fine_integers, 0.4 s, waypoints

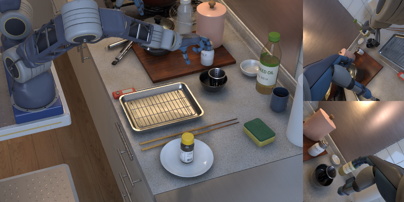R 763 -212 184, 44 -5 -90, 89 15 42, 71, tips 13 -3 105, 20 81 105, 5 81 105, -8 34 55. L 567 -43 286, 0 0 -100, -100 0 0, 81, tips 13 10 103, 18 -89 104, 3 -89 105, -11 -90 102. Camera 157 -1512 1192, 24 72 -65, 95 -33 -1
76280,-21217,18419,17993,20702,3541,7070,1254,-259,10467,2011,8064,10510,510,8078,10534,-824,3388,5500,56693,-4327,28558,22204,-22210,-28,8060,1259,1029,10332,1775,-8899,10427,338,-8948,10526,-1057,-9013,10209

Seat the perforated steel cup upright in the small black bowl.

done
